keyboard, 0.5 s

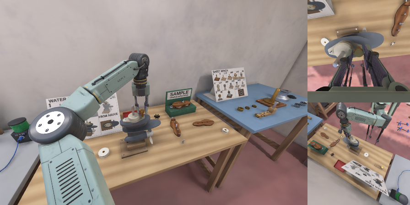R -64 331 515, 0 100 0, 98 0 18, 30. Base. Head -14 29. Camera 1373, 0 49 87, 100 0 0

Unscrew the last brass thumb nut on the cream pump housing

> f2 w1 q31 x30
